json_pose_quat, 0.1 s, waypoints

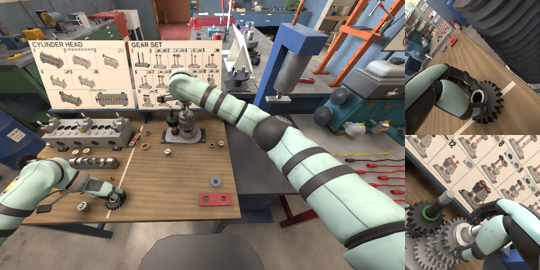R 619 62 169, 0 -1 -100, 100 0 0, 52, tips 13 7 104, 20 72 105, 6 71 105. L 303 318 26, 0 0 -100, -1 100 0, 20, tips 13 -22 104, 22 -54 105, 4 -54 105. Base. Head -1 41. Camera 141 0 548, 66 -2 -75, -2 -100 0
{"right": {"position": [0.619, 0.062, 0.169], "rotation": [0.002, 0.708, 0.707, -0.003], "gripper": 0.052, "thumb": [0.013, 0.007, 0.104], "index": [0.020, 0.072, 0.105], "middle": [0.006, 0.071, 0.105]}, "left": {"position": [0.303, 0.318, 0.026], "rotation": [0.000, -0.003, 1.000, -0.001], "gripper": 0.020, "thumb": [0.013, -0.022, 0.104], "index": [0.022, -0.054, 0.105], "middle": [0.004, -0.054, 0.105]}, "base": [0.000, 0.000, 0.000], "head": [-0.022, 0.720]}

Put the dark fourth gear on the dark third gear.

{"right": {"position": [0.610, 0.063, 0.207], "rotation": [0.000, 0.710, 0.705, 0.000], "thumb": [0.012, 0.007, 0.104], "middle": [0.006, 0.072, 0.105]}, "left": {"rotation": [0.001, 0.002, 1.000, -0.002], "gripper": 0.005, "thumb": [0.017, -0.057, 0.088], "index": [0.018, -0.036, 0.098], "middle": [0.004, -0.039, 0.098]}, "base": [0.000, -0.001, 0.000], "head": [-0.027, 0.719]}
